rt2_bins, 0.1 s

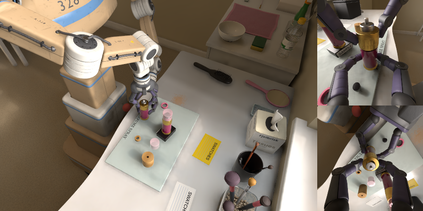R 353 -54 104, 0 0 -100, 74 67 0, 31, tips 0 -23 145, 0 25 146. L 350 -49 46, 31 -89 -34, -95 -33 0, 30, tips 0 22 145, 0 -24 146. Base. Camera 671 -538 839, -28 54 -79, 88 47 1

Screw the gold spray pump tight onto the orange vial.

0 128 128 128 128 128 117 221 128 120 132 128 139 134 128 128 128 128 128 128 224 128 128 128 128 128 128 128 128 128
